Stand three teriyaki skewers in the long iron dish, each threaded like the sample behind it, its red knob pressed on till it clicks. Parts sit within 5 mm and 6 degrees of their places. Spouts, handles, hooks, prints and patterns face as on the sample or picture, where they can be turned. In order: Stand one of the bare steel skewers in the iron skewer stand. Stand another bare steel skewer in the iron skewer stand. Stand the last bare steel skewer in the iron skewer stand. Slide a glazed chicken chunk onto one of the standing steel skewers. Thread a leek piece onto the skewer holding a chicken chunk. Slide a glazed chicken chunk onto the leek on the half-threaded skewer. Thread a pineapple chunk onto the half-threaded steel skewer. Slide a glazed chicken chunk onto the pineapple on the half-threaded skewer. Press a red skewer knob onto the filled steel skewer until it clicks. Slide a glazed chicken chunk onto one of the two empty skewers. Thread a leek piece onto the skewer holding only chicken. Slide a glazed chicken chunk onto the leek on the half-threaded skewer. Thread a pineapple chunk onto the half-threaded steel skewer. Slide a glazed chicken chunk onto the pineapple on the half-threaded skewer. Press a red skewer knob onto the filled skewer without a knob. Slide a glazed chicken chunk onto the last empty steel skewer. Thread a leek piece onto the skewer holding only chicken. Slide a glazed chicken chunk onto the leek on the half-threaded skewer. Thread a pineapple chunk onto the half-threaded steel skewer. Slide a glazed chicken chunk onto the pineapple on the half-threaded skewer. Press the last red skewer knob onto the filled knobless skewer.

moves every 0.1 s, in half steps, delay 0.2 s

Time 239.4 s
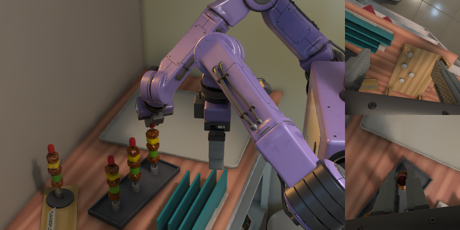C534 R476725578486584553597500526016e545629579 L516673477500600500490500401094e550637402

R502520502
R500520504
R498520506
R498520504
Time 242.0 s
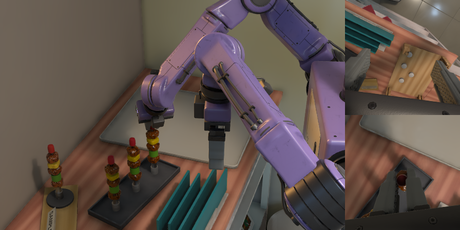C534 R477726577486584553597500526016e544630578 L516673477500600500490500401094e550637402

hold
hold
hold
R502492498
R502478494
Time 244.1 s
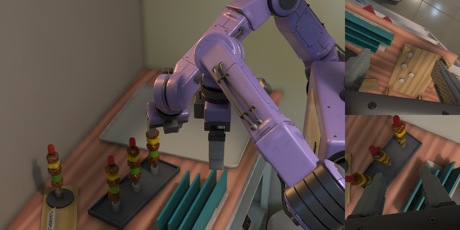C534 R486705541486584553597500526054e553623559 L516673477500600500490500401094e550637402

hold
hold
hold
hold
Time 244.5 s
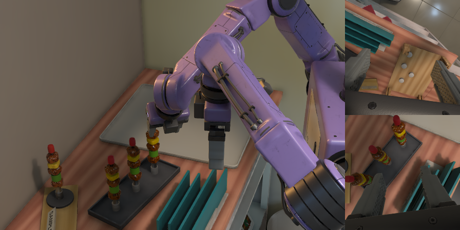C534 R486705541486584553597500526054e554623559 L516673477500600500490500401094e550637402

hold
hold
hold
hold
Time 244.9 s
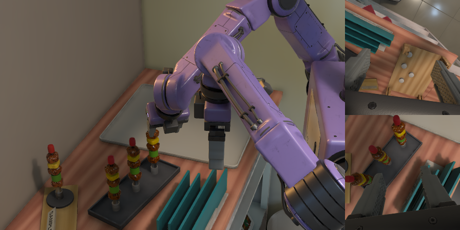C534 R486705541486584553597500526054e554623559 L516673477500600500490500401094e550637402

done
